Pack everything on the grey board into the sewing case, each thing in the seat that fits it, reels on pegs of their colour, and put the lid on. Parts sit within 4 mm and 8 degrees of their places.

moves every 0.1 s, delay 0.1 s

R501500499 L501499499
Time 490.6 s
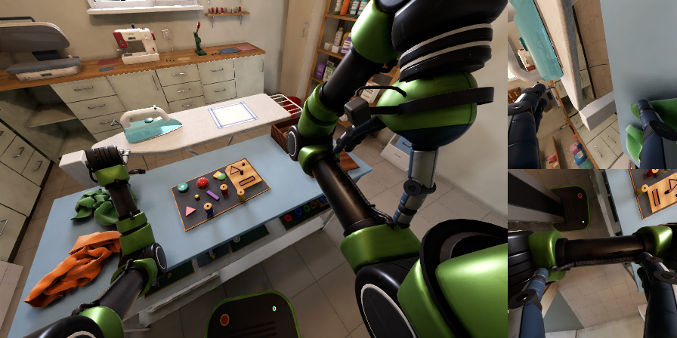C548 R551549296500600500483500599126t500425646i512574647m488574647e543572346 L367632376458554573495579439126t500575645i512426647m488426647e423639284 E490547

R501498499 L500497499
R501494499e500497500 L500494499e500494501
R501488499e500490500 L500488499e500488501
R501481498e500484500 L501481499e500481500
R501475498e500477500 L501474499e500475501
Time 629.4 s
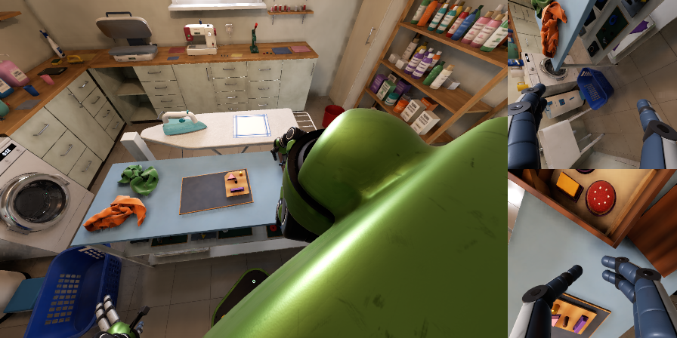C552 R537681410500600500571500430027t500477646i512521647m488521646e538649316 L400675243441569542556572459126t500575645i512426647m488426647e489647177 E452552

R425499473500484500500
R425499473500484501500
R425501473500484501500
R425502473500484501500
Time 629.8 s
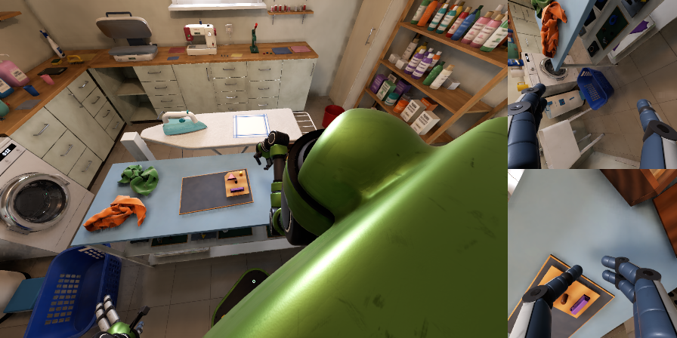C552 R515681402500600500582500443027t500477646i512521647m488521646e532651310 L400676243441569542556572459126t500575645i512426647m488426647e489647178 E452552

R426505473500484500500
R428507474500484500500
R433511476500485501500
R444516480500488501500
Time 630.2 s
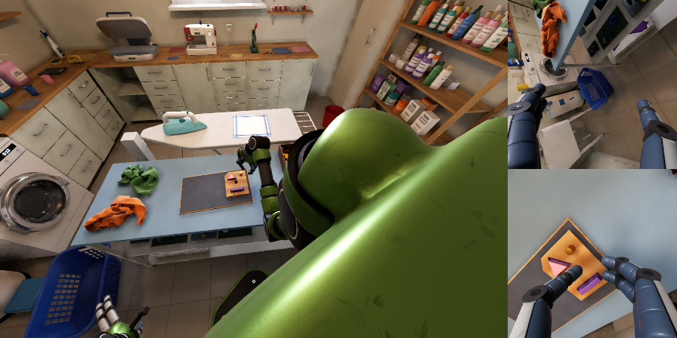C552 R492683395501600500590499457027t500477646i512521647m488521646e527652307 L400676243441569542556572459126t500575645i512426647m488426647e490647178 E452552

R456521484500491501500
R472522489500494501500
R485521493
R494515496
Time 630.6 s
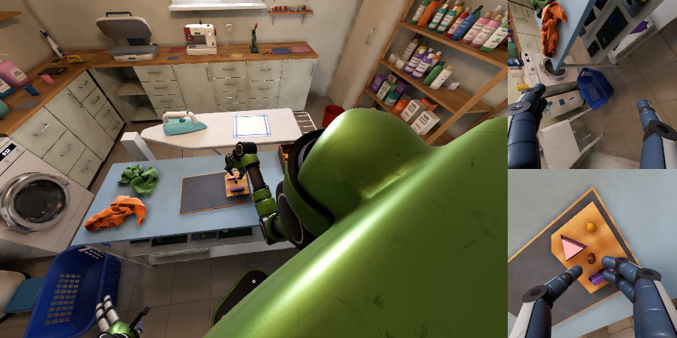C552 R479689390500600500594500466027t500477646i512521647m488521646e524652305 L400676243441569542556572459126t500575645i512426647m488426647e490647178 E452552

R498510498
hold
hold
hold
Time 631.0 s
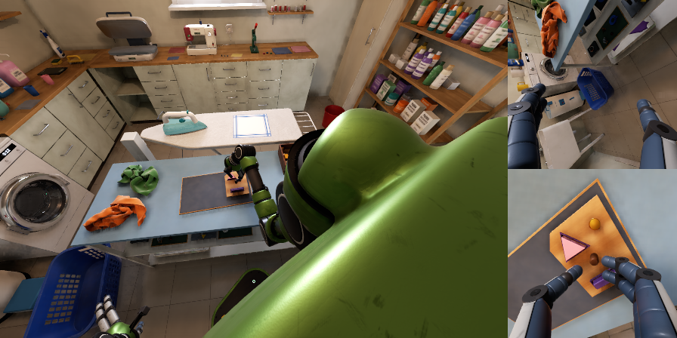C552 R478692390500600500594500467027t500477646i512521647m488521646e524653304 L400676243441569542556572459126t500575645i512426647m488426647e490647178 E452552

hold
hold
hold
R502500499
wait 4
